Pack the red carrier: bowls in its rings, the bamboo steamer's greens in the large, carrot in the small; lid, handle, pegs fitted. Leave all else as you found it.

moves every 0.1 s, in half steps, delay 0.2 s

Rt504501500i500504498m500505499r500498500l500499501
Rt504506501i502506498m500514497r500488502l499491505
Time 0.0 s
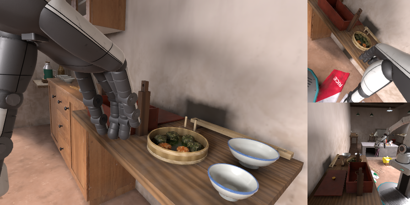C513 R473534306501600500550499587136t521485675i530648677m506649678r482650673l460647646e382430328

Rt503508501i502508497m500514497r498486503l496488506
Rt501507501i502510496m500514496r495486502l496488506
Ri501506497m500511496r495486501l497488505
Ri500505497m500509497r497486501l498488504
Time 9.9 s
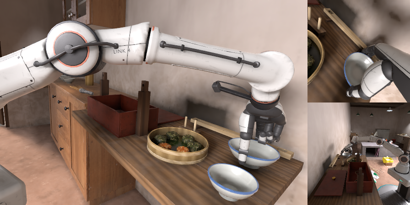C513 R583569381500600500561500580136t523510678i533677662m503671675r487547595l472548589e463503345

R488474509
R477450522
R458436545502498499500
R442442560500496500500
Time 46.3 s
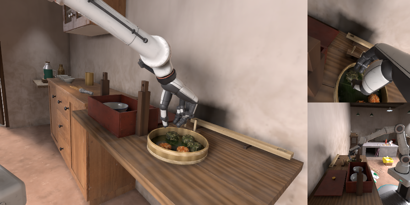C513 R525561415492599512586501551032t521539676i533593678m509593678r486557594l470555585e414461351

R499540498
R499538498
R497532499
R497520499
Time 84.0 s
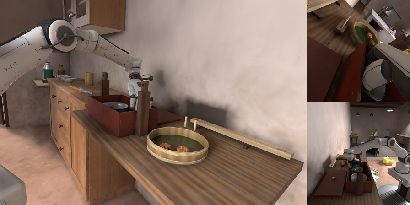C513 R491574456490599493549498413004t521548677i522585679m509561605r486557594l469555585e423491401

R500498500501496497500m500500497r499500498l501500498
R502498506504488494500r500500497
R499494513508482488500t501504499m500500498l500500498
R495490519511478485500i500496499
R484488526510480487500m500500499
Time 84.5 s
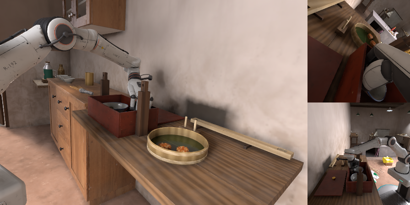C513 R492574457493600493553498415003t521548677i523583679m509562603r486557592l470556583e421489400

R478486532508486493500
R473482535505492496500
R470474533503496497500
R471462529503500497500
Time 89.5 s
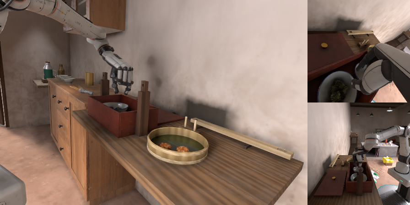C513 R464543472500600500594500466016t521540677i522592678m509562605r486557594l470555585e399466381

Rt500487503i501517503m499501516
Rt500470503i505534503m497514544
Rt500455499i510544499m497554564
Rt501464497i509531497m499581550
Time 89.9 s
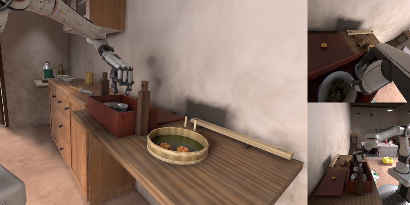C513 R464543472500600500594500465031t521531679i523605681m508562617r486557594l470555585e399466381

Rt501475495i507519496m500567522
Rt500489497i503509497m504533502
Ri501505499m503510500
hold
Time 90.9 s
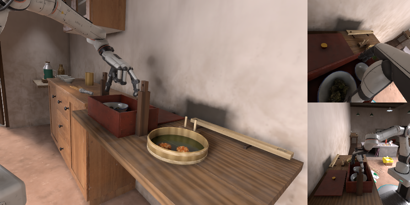C513 R464543472500600500594500465136t521485675i534648677m509649678r486557594l470555585e399466381

R552450432503482501500t500516501i500487500m500488500
R558450425502480499500t500511500i500489500m500488500
R561452422502478499500t500511500i500489500m500488500
R564458418502476499500t500514500i500488500m500488500
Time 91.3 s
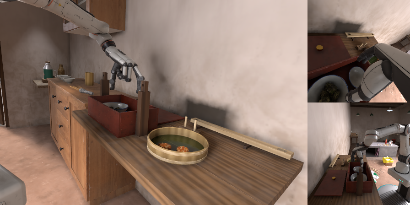C513 R471537463499600500596501474114t521501677i534634678m509639678r486557594l470555585e398462372

R565468414502476499500t500512500i500489500m500488500
R566478411502478499500t500510500i500489500m500488500
R564490412502478499500t500509500i500488500m500488500
R566502411500476500500t500509500i500488500m500488500
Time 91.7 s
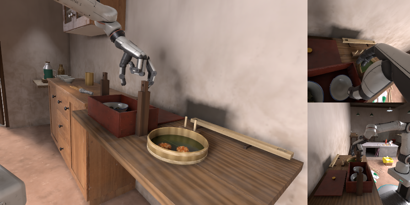C513 R485529446498600502600502492084t521516677i534620678m509623678r486557594l470555585e396457356

R564514412500478500500t500507500i500495500m500489500
R563524415502478499500t500502500i500496500m500495500
R562534417502478499500t500498500i500499500m500501500
R560542420502480499500t500504499i500495499m500498499r500500499l500500499
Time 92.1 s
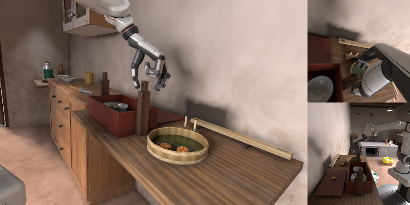C513 R501530425497600502599503512057t521528677i534606678m509606678r486557594l470555585e393456346

R559550420502482499500t500502500i500499500m500498500r499500500l501500500
R556554424502484499500t500504500i500498500m500498500
R555560426501484497500t500499500i500501500r500500501
R553564427501484497500t500499500i500501500
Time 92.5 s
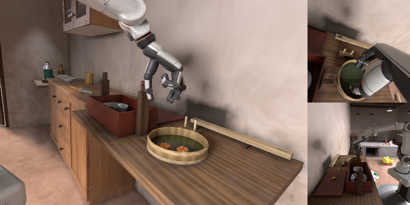C513 R513538409496600503596503526053t521529676i534603678m509605677r486557593l470555584e395456346

R550566430500486500500
R547566436500488500500
R540560445500492500500
R529546460500494500500
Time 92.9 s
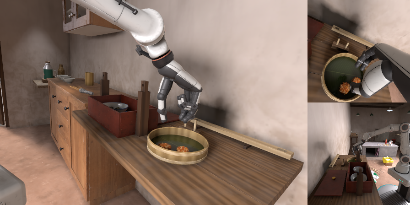C513 R525551394495600503592503539054t521529677i534604678m509604678r486557594l470555585e404457346

R514522481
R502506495
hold
R498498501499500498500
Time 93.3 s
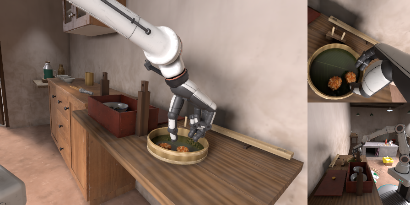C513 R532562385494600504590504543054t521529677i534604678m509604678r486557594l470555585e413460345

hold
R497502499
R496516500
R494530502
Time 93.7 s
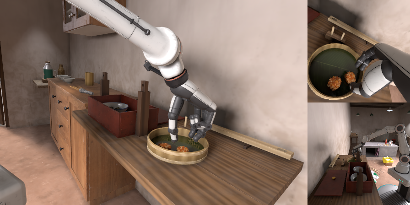C513 R532561385495600503590503543054t521529677i534604678m509604678r486557594l470555585e413460345

R494538502
R496538501501500497500
R496536501
R496532501
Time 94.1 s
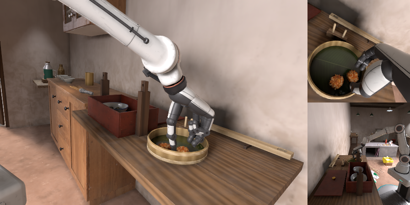C513 R531567385495600503590503543054t521529677i534604678m509604678r486557594l470555585e414460346

R498518501
hold
hold
Rt500503500i500497500m500498501
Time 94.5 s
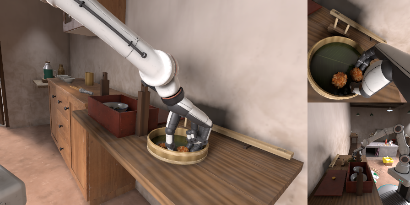C513 R531574386496600504590502543054t521529677i534604678m509604677r486557594l470555585e416461346

Rt500508500i500492500m500493501
R497502499t500512500i500488500m500489500
Rt500511500i500488500m500488500
Rt500510500i500488500m500488500
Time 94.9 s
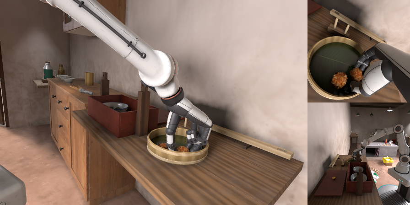C513 R531574385497600504590502543043t521534677i534598678m509600678r486557594l470555585e416461346

Rt500510500i500494500m500489500
Rt500503500i500494500m500495500
Rt500505500m500496500
Rt500502499i499497499m500499500r500500499l500500499
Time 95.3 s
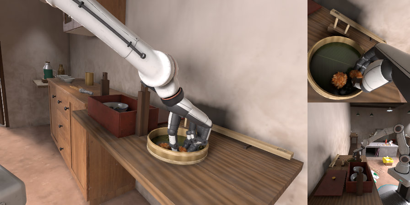C513 R531574385497600504590501543019t521546677i534586678m509586678r486557594l470555585e416461346

Rt500504499m500498500r500500498l500500498
R498500501i500498499r500501497
R498490501i500498500l500501498
R497480499
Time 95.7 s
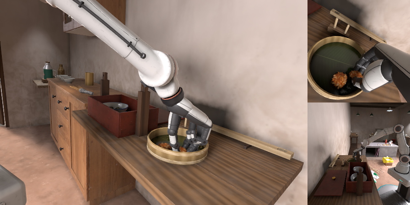C513 R531574385497600504590502543017t521547677i533584678m509585678r486557592l470555583e416461346

R497466499m500498499r500500499
R498458501
R500460500
R500472500
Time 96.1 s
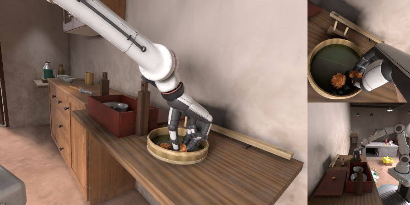C513 R531569385496600504590502543016t521547677i534583678m509584678r486558591l469556582e415460346

R499484498
hold
R498498501
hold
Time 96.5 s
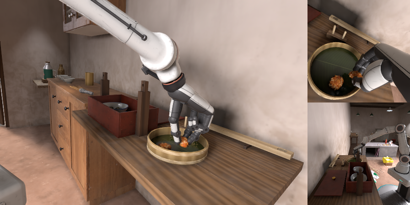C513 R531564385496600504590502543015t521547677i534583678m509584678r486558590l469556582e412459345

R498498505
R501488530500498500500
R502476558
R499468582499496498500
R493464595
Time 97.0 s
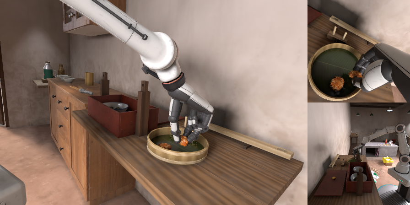C513 R531562390496600504590502544015t521547677i534583678m509584678r486558590l469556582e413460347

R489462601499496496500
R485464601499496496500
R479466599501496497500
R473466595501496497500
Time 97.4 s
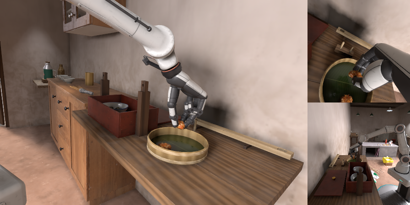C513 R531556408497600502589502546015t521547677i534583678m509584678r486558590l469556582e413460351

R464464594501496497500
R456464593501494497500
R446468586
R436472577500496500500
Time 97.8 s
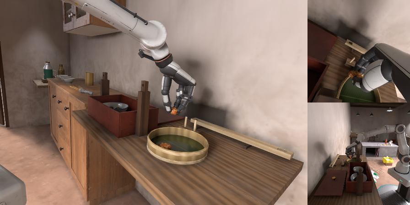C513 R525549429499600501588500548015t521547677i534583678m509584678r486558590l469556582e412461356

R424474567
R415478556500498500500
R404486541502498499500
R399496523502496499500
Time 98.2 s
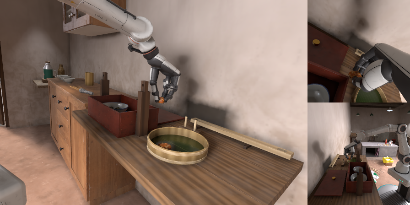C513 R512543447500600500586500551014t521547677i534583678m509584678r486558590l469556582e408460359

R398512504
R403530489
R417554482499498503500
R438572480
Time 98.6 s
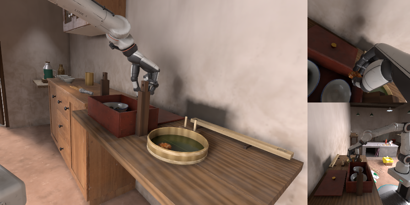C513 R490542453501600501585498552014t521547677i534583678m509584678r486558590l469556582e397457354

R464580484
R482576492
R494560496
R499546498
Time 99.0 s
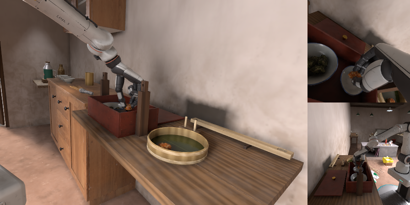C513 R476557449501600501585499553014t521547677i534583678m509584678r486558590l469556582e392456350

R501524497500500500500
hold
hold
hold
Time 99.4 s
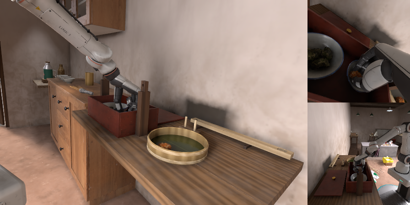C513 R476567449500600500585500553014t521547677i534583678m509584678r486558590l469556582e395456353

hold
Ri500500499m500501500
Rt500498500i500504500m500504500r500500501l501499501
Rt500494500i500508500m500507500r500500503l500500502
Rt500493500i500508500m500507500l500500502
Rl500500502
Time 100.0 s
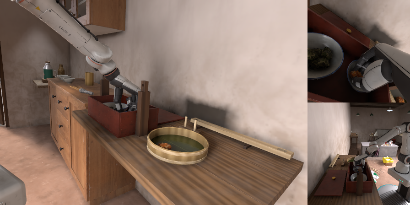C513 R476567449500600500585499553018t521546677i534585678m509586678r486557591l470556582e395456353

hold
Ri500501500
Rt501498500
R499484498
R499460498t501497500
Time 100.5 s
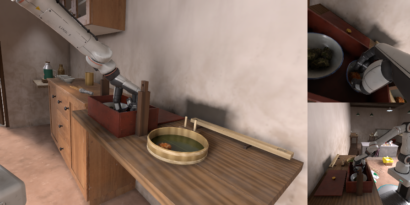C513 R476567449500600500585499553029t521541676i534592678m509592678r486558593l469556585e395456353

R499432496500506500500t500499500
R494416491500514500500
R485410478500522500500t500501500
R471416455501526502500
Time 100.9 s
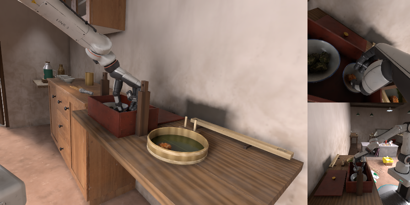C513 R476557449500600501587499550032t522539676i534592678m509592678r486558593l469556585e392456350

R464432432501530502500
R461460412501534502500
R469490402501534502500
R482510395499534503500
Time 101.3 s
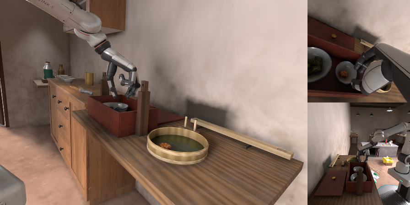C513 R469541438500600502595499531031t522540676i534592678m509592678r486558593l469556585e384455339

R504526397497534503500
R523536402499534503500
R543540409499536503500
R562540419499536503500
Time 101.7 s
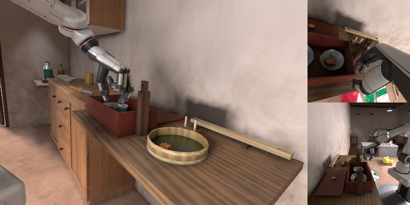C513 R467543416500600504600500506031t522540676i534592678m509592678r486558593l469556585e375457326

R578540432498534501500
R587538443498532501500
R594532454498530501500
R599530462497530499500
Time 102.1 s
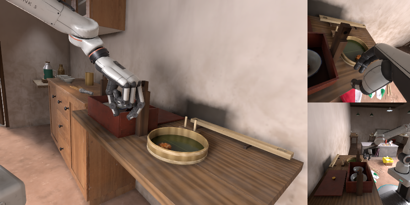C513 R481552400499600506598502480031t522540676i534592678m509592678r486558593l469556585e375456330

R602528470499528498500
R602526476499526498500
R594522482499520496500
R577518488499516496500
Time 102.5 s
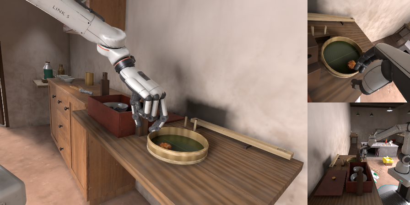C513 R505559392498600506591504458031t522540676i534592678m509592678r486558593l469556585e393455345

R549510493499510496500
R520504496
hold
hold
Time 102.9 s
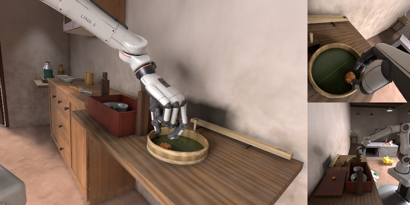C513 R517561391499600505587503451031t522540676i534592678m509592678r486558593l469556585e403457351

hold
hold
hold
R500500500
hold
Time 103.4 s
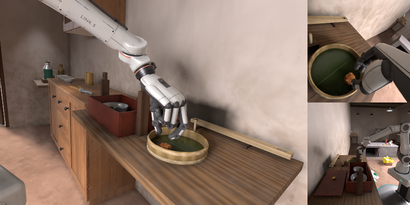C513 R517561390500600505587502451031t522540676i534592678m509592678r486558593l469556585e403457350

R498498501
R498498501
hold
R500502500t499497500i500504500m500504500
R500516500t499492500i500508500m500508500
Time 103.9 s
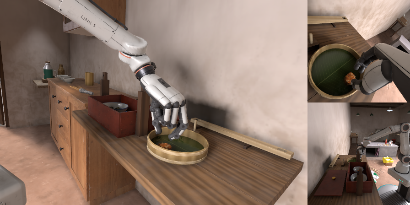C513 R517561391500600505587502451031t522540676i534592678m509592678r486558593l469556585e403457351

R498532501503500501500t500493500
R497540499
R497540499
R498538501
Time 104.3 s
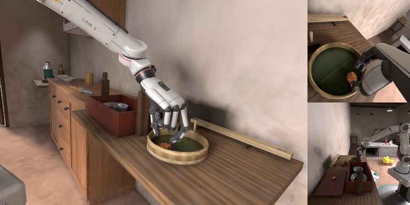C513 R517565391500600506587503451044t521534676i534599678m509599678r486558593l469556585e404458351

R498532501
R497518499
R497506499
Rm500501501
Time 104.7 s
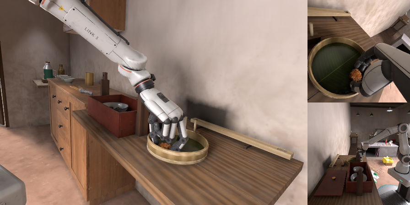C513 R517574391500600506587503451046t521533676i534600678m509600678r486558593l469556585e407459353

hold
Rt500503500i500498500m500499501
Rt500509500i500492500m500493501
Rt500511500i500489500m500489500
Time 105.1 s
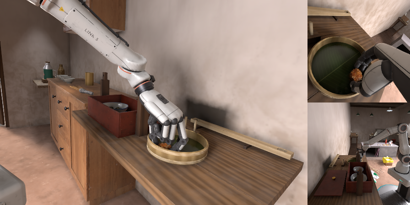C513 R517574391500600506587503451046t521533676i534600678m509600677r486558593l469556585e407459353

R496504500503502501500t500510500i500489500m500488500
Rt500510500i500489500m500489500
Rt500500499i500499500m500501501l501500499
R498500501t500501499i500499499m500501500r500500498l501500498
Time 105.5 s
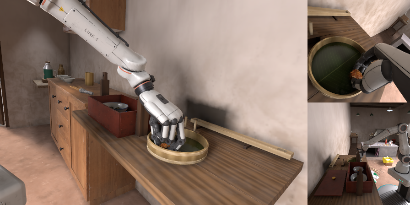C513 R517574391500600506587503451023t522544677i534588678m509588677r486558593l469556585e407459353

R498492501t500502499i500499499m500499500
R499482498500500500500t500504500m500499501r500500498l500500498
R499466498
R499460498
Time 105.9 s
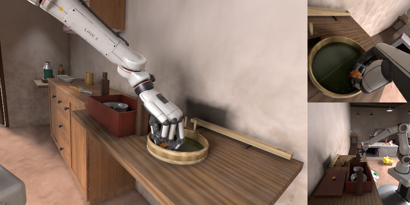C513 R517573391500600507587503451020t522545676i534586678m509587678r486557592l470556583e407459353

R500464500r500500499
R500470500
R498482501
hold
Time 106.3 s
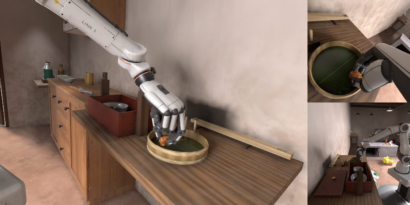C513 R517566391500600507587503451019t521546676i534586678m509587678r486557591l470556582e404458351

hold
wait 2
R475480502500492500500
R447460506500484500500
R428446514499476498500
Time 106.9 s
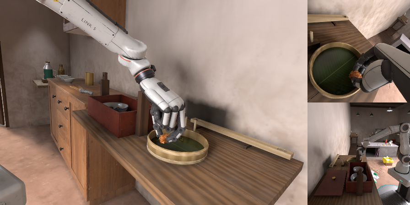C513 R517564391500600507587503451018t521546676i534586677m509587678r486557590l470556582e403458351

R419444519497472499500
R415442525498468501500
R414444532498466501500
R416450542498466501500
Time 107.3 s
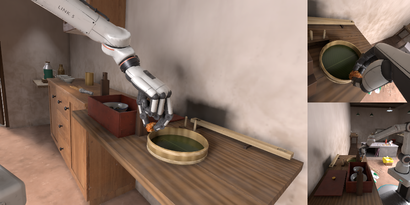C513 R503554394501600506594501466018t521546676i534586677m509587678r486557590l470556582e389455343

R419456550498466501500
R424462558499464503500
R428466568499464503500
R437474579499466503500
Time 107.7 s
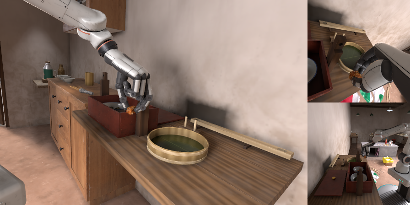C513 R484543403501600504600499491018t521546676i534586677m509586678r486557590l470556582e375456332

R445484589501466502500
R463502595501466502500
R479514599501468502500
R501528599501470502500
